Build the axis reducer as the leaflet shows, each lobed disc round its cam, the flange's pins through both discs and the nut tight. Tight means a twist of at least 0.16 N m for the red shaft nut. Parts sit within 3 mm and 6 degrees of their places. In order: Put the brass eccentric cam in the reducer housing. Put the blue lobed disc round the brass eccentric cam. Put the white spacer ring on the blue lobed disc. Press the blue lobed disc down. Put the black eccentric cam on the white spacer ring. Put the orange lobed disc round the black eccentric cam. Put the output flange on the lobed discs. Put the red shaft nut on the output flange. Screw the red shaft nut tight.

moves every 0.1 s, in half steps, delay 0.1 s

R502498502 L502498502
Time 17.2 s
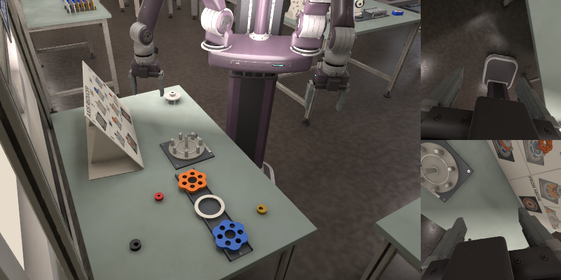C538 R444654518499600500400499507094e475541547 L596639474500600499400500506094e600537528

B501501497
B505504489
B510508478
B515513468
B519517458
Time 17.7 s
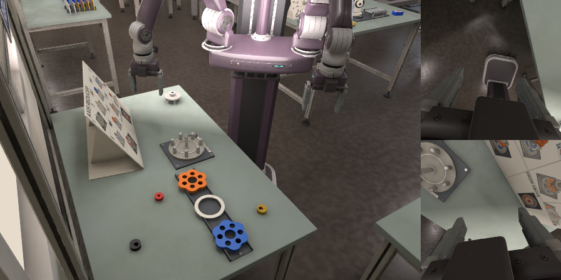C538 R442654522500600500401500514094e476541548 L591638467500600499401500514094e599537521

B523519449
B527522441
B531525433
B534526427
B536527424
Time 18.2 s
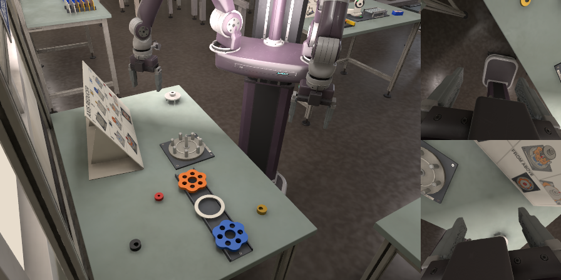C538 R440654533500600500406500535094e478541552 L573638447500600500406500535094e592537497

B537529421
B537529420
B536528422
L501498504 B536528424
B534527428
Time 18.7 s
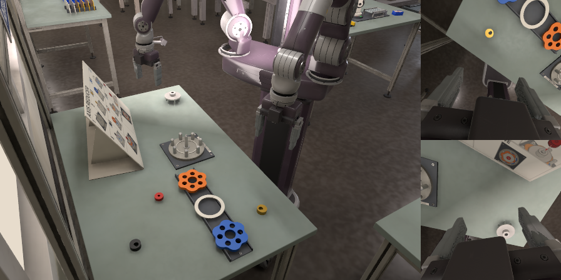C538 R440654549500600500423500563094e482541555 L539639425500600500422500563094e575537469

B531524433
B528522439
B524519447
B520517456
B515513466
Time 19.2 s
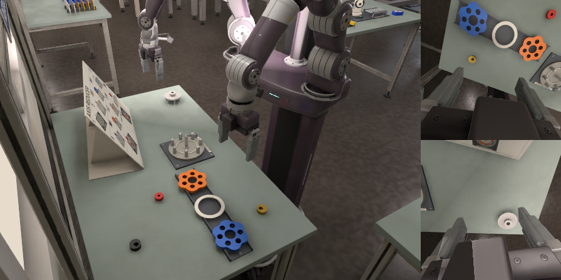C538 R443654559500600500437500578094e486541556 L515639418500600500437500577094e558537452

B510509476
B506505487
hold
hold
hold
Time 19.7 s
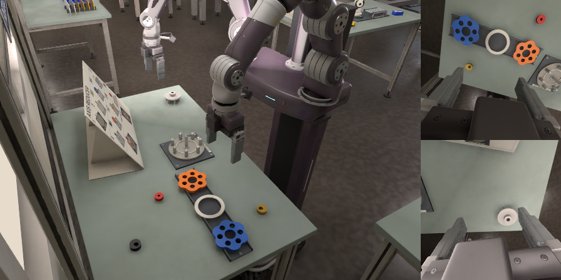C538 R444654561500600500440500580094e487541557 L511638417500600500439500579094e554537449

hold
hold
L510512499500506500500
L520526499500514500500
L532542500500524500500
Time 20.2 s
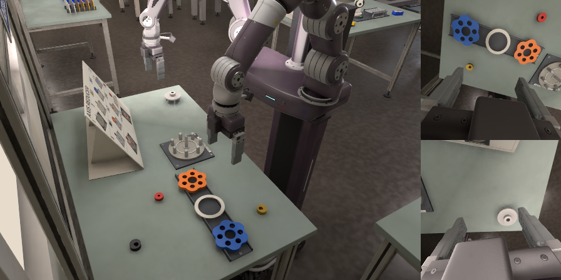C538 R444654560500600500440500580094e487541556 L513642417500600500443500582094e554538448

L542554500500530500500
L547564502500534500500
L546564500500534500500
L546564500500534500500
L548566499500534500461
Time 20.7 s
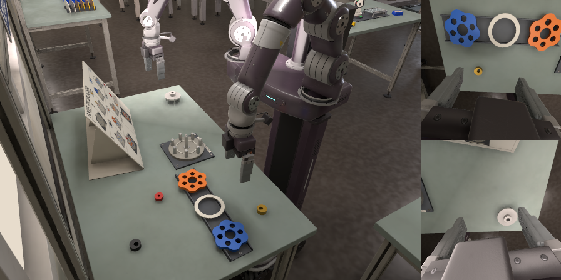C538 R444654561500600500440500580094e487541556 L524659417500600500471500596094e552544442

L549566501498534502500
L549568501498534502500
L551570501500534500500
L550568499500534500500
L550570499500534500500
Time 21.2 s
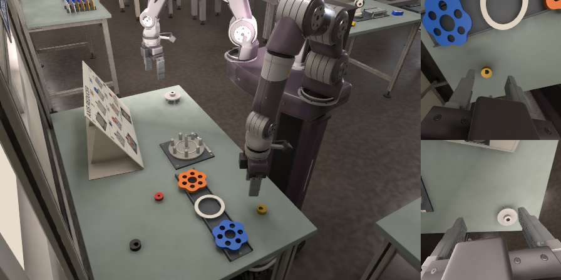C538 R444654561500600500440500580094e487541556 L537678417500600501504499600055e551555432

L548566499498532500500
L538552501498524500500
L526534500500522500500
Re502500500 L512514500500546500500e495514480
Re502502500 L504502499500574502500e492502487
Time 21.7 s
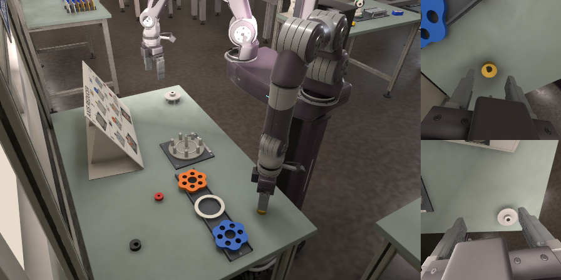C538 R444654560500600500440500580094e487541556 L545691417500600500542500591055e551564424

L500500500500586502500
L500498500500590502500
L502498500500590500500
L502498500500582500500
L502498500500550502500
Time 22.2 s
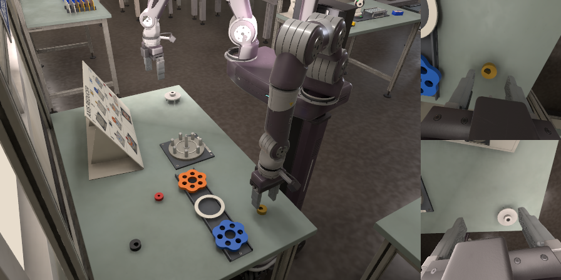C538 R444654560500600500440500580094e487541556 L545691417500600500593499538055e551564423

L502498500500516502500
L502498500500502500500
hold
L500504502
L500524498
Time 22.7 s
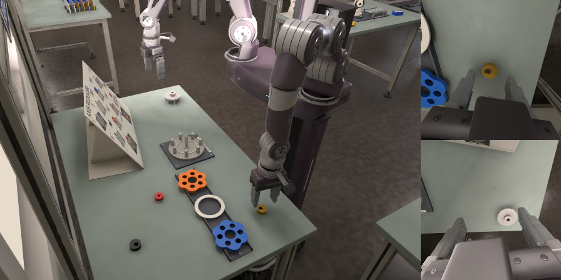C538 R444654560500600500440500580094e487541556 L545691417500600500595500531055e550565423

L499542496498500500500
L502544498
L502532500
L502516500
hold
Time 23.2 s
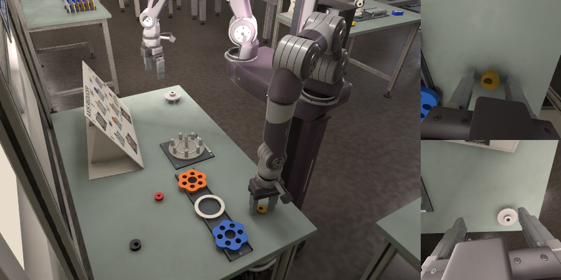C538 R444654560500600500440500580094e487541556 L545700416500600500595500531055e551574423

hold
L500498500500500500460
L500500500500500500460
L502500500500500500460
hold
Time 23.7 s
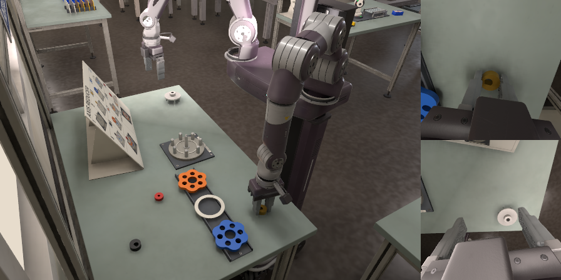C538 R444654561500600500440500580094e487541556 L545700416500600500595500531031e551574423

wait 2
L502484502500494500500
L500468502500486500500
L499458504500476500500
L494454513500468500500
L478458529500464500500
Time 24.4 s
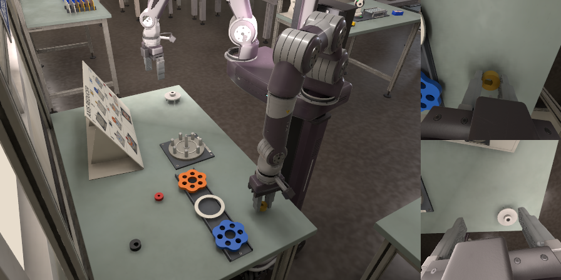C538 R444654560500600500440500580094e487541556 L544693416500600500590500543031e550566425

L464466545500464500500
L455476557500464500500
L450486564500464500500
L449490568500464502500
L451490567502464502500
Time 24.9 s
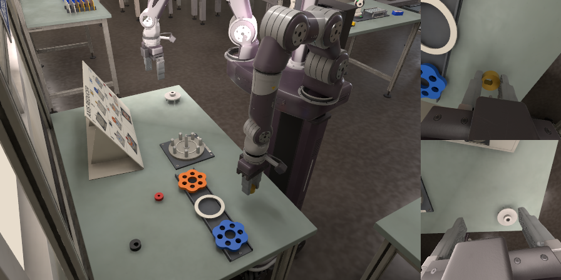C538 R444654561500600500440500580094e487541556 L532686430501600499570500571031e541560439

L453490565502464502500
L453492565500464500500e465496555
L450490562500464500500e474498560
Re496496501 L450488562500464500500e482496557
L450488560500464502500
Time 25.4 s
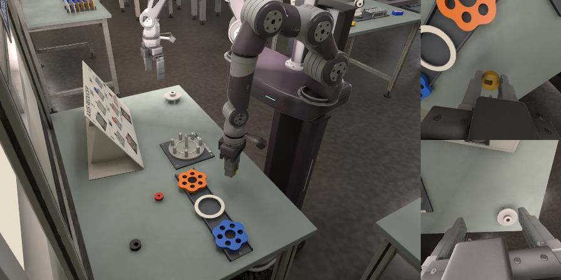C538 R444654561499600500440499580094e487541556 L518683447501600499542501591031e532558455

L452488557500464502500
L453488555502464502500
L455490555502464502500
L457490553502464500500
L457488551500464500500
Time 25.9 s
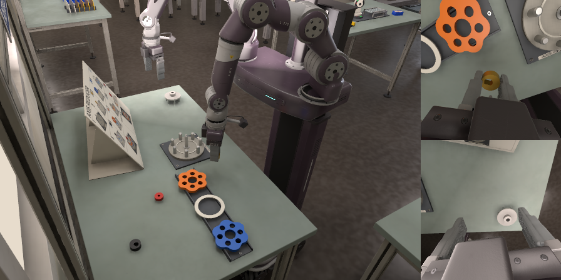C538 R444654561500600500440500580094e487541556 L505680462500600499509501600031e528558467

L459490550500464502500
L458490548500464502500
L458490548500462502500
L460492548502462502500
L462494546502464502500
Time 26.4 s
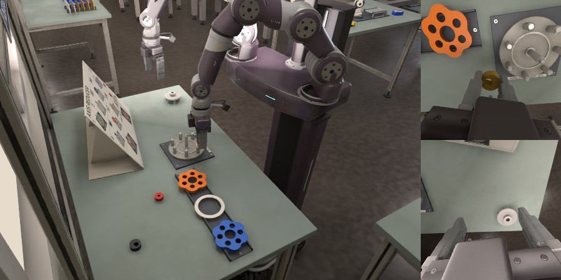C538 R444654561500600500440500580094e487541556 L493678476500600499474501597031e526560477

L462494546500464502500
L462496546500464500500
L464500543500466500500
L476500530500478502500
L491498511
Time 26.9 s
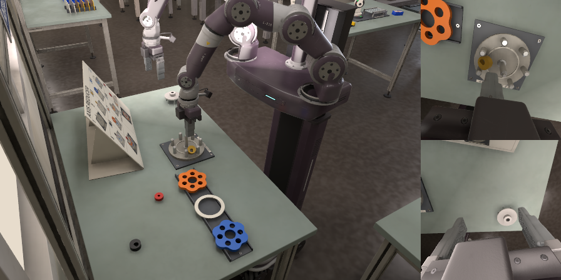C538 R444654561500600500440500580094e487541556 L482677488501600499443501582000e523564484

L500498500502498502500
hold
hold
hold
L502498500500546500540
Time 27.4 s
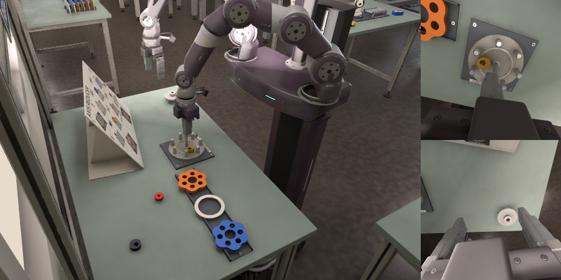C538 R444654561500600500440500580094e487541556 L482677488500600500443500582000e523564484

L502498500500592500540
L502498500500608500528
L504498499500610500500
L504498499502612500500
L502498500502610500500
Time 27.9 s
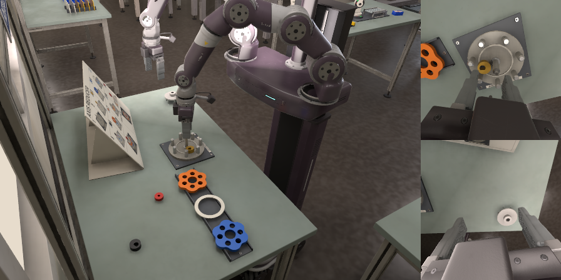C538 R444654561500600500440500580094e487541556 L482677488500600500524500597043e523564484

L502498500500610500500
L504502499498602500500
L505514495494564497500
L507528491489524493500
L507536491485506492500
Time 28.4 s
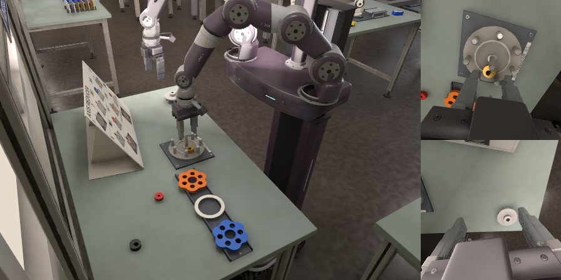C538 R444654561500600500440500580094e487541556 L482679488502600496587500549043e521567485

L507534491485502492500
L505520495489500495500
hold
hold
hold
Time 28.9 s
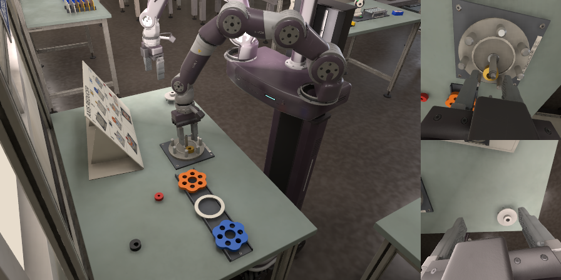C538 R444654561500600500440500580094e487541556 L483685486507599487588500548043e519572487

hold
hold
L504496499
L506496499
hold
hold
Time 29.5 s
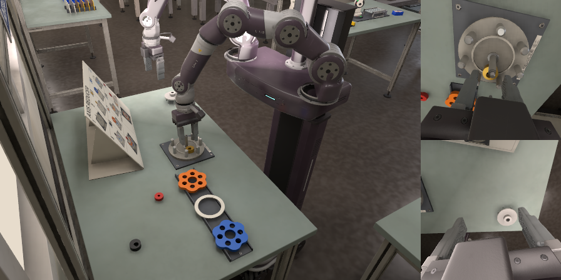C538 R444654561500600500440500580094e487541556 L483685486506599487588500548043e519572487

hold
L504522499
L504544497
L503544495502502502500
L505530495
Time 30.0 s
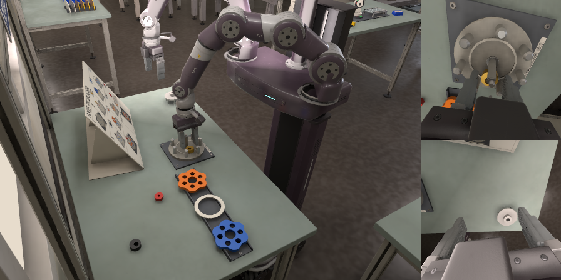C538 R444654561500600500440500580094e487541556 L483692486506599488588500548043e518577487

L506514497
hold
hold
L502498500500500500460
L502498500500500500460
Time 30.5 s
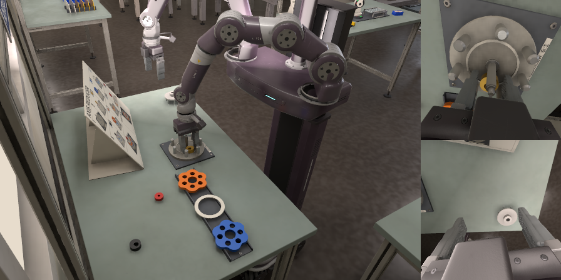C538 R444654561500600500440500580094e487541556 L484694486506599488588500547035e517579487

L502498500500500500465
hold
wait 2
L502478500
L502454500
L502430502
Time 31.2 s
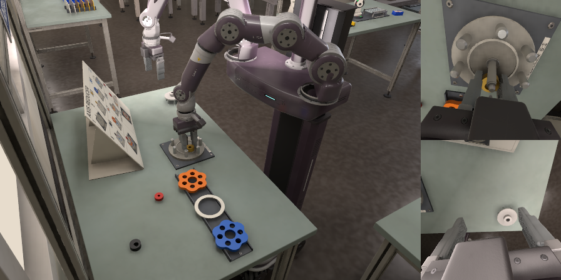C538 R444654561500600500440500580094e487541556 L483690486506599488588501547031e518575487

L503420504500496500500
L495436511504486501500
L490466518507476505500
L487486520509470507500
L487496522511466509500
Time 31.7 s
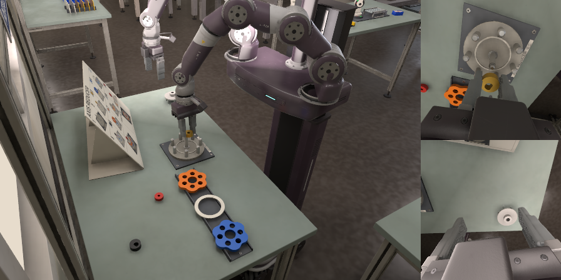C538 R444654561500600500440500580094e487541556 L481677489504600493579501561031e522565487

L489500522511470509500
L490498518509476509500
L495498509505486505500
L500498502
hold
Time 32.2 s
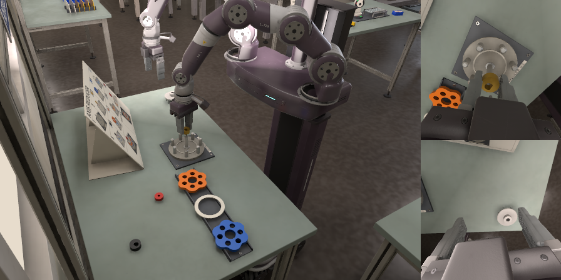C538 R444654561500600500440500580094e487541556 L479677493499600500567501574031e522565486

hold
L504504499502500500500
L504512499
L504518499
L502522500
L502526500
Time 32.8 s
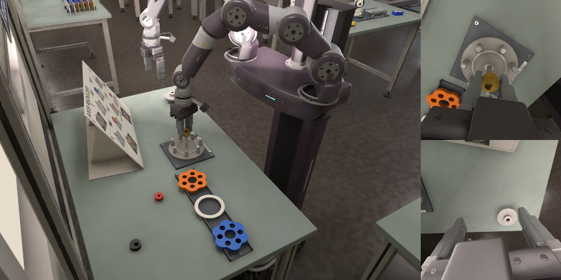C538 R444654561500600500440500580094e487541556 L479681493499600501567500574031e521568486

L504530499
L502538500
L502546500
L502540500
L502528500
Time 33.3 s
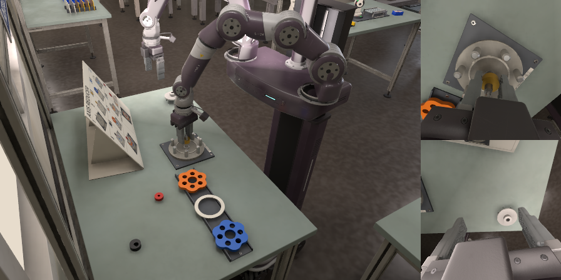C538 R444654561500600500440500580094e487541556 L479691493500600501567500574031e518577487

L502514500
hold
hold
hold
L504500499500500500513
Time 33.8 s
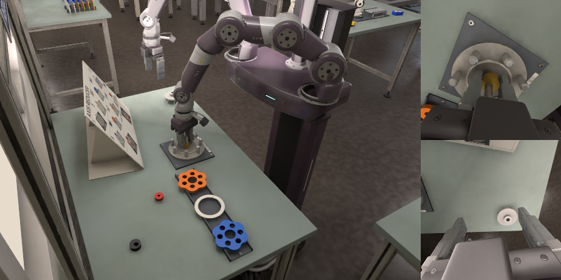C538 R444654561500600500440500580094e487541556 L479694493499600501567500574031e517579487

L504496499
L502478500
L502456500
L502428498501496506500
L503410492501490510500
